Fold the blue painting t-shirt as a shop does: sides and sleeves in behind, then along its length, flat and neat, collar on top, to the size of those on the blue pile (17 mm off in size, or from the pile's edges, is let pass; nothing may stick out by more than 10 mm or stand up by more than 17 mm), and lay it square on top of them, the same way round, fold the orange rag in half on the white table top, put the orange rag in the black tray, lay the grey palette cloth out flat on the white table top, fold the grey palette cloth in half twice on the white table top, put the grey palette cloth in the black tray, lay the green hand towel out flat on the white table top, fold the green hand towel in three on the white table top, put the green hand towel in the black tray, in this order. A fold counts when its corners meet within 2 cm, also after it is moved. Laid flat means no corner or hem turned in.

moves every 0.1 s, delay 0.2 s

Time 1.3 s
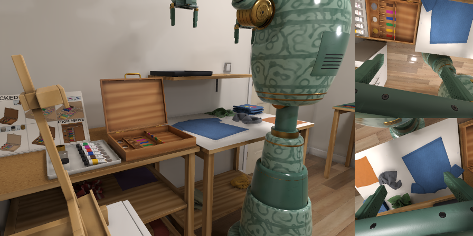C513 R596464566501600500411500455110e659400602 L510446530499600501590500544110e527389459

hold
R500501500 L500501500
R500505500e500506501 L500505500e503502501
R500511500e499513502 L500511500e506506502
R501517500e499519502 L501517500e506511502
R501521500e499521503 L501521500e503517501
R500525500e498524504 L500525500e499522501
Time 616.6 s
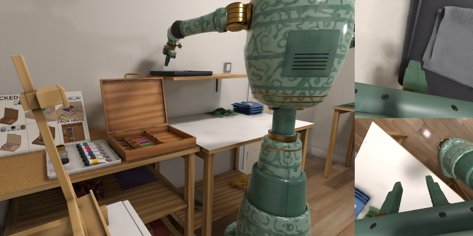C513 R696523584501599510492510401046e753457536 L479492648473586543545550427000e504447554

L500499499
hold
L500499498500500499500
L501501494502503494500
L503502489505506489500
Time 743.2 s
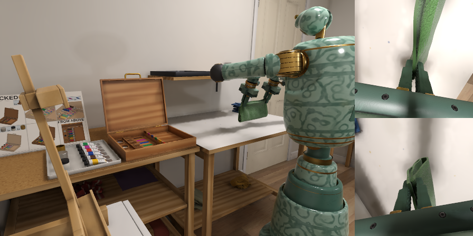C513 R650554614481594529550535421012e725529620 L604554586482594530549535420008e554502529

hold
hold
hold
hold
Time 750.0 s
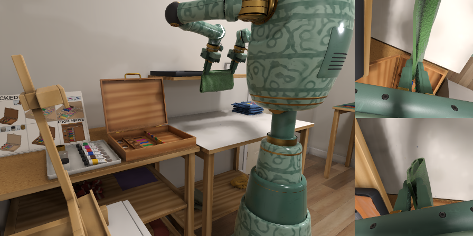C513 R585504590480594528554534423012e663454601 L541504559480594528554534423008e500441495

R488477496503501502500 L487478497503501502500
R489478497 L488478498502501502500
R489478498502500502500 L488478498502500502500
R489478497503500502500 L488478498502500502500
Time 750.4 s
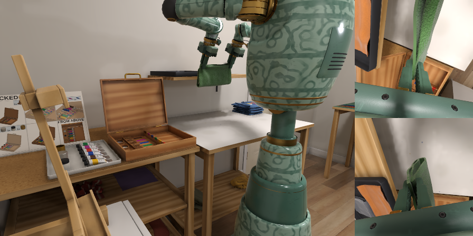C513 R580495589478592532552539424012e659449601 L535495558478592532552539424008e498436490

R489478497503501502500 L488478498503501502500
R489478497503501502500 L488478497503500502500
R489478497502500502500 L488479497503500502500
R489478497502500502500 L488478498503500502500
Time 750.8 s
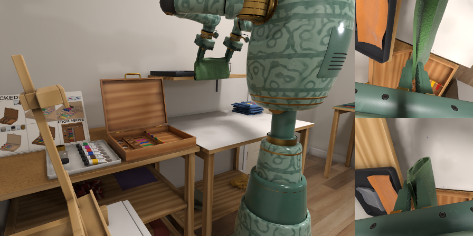C513 R575486588476590536551543425012e654443601 L530486557476590535551543425008e496432485

R489479498503500502500 L489479500503501502500
R489480503503500502500 L489481504502501502500
R490482508503500502500 L489483509503500502500
R490483512503500502500 L489483512503500502500
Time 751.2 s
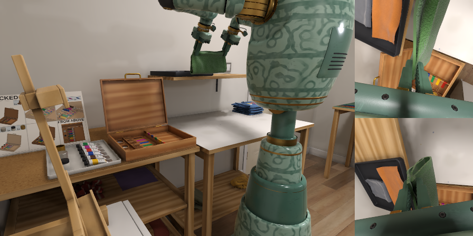C513 R570477587474588539550547427011e649436600 L525477557474588539549547427008e494428480

R490484512503500502500 L489484512503500503500
R489484512503500502500 L489484512503500503500
R489483511503500502500e493499498 L489483511504500502500
R489483511503500502500 L489483511504500502500
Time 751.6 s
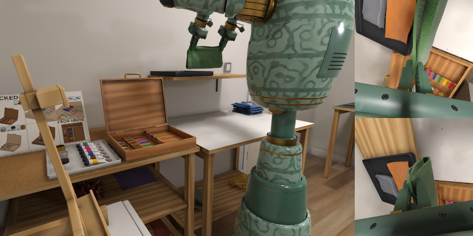C513 R565470592471586543548551429011e647433599 L520470562471586542547551428008e494426479

R490485512503500502500 L489484512503500502500
R489489515503500502504 L488489515502500502500
R488495518 L488495518
R487498519 L487498519502500501500
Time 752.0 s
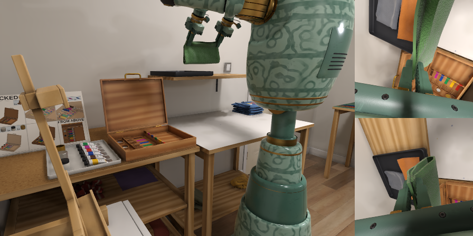C513 R560463597469583546547556431011e644432598 L515463567469583546546555431008e495425480

R487498519501500501500 L487498519
R487497519 L486497518
R489497517 L488497516
R494498510 L493498510
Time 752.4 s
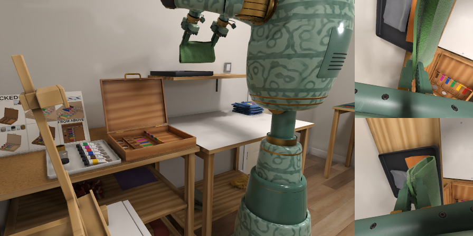C513 R555462606468582547546557432011e641434597 L509462575468582547546557431008e496426484

R498499503
hold
hold
hold
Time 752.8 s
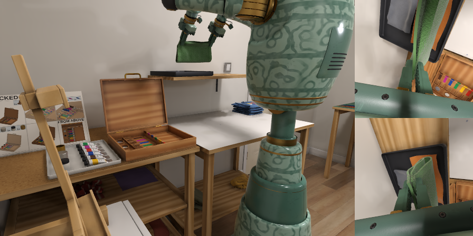C513 R552462610468582547546557432011e639435597 L507462579468582547546557432008e497427487

hold
hold
hold
hold
